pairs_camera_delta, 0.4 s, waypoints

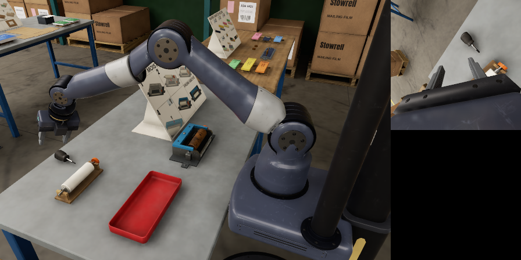R -460 32 943, -46 63 62, 78 -4 62, 60. Base. Camera 684, 1 -84 -54

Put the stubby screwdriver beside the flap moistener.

position x=-24 y=+12 z=+87 rotation rx=+15.2 ry=-15.0 rz=-14.6 | base forward=+0 left=+0 turn_left=+0.0
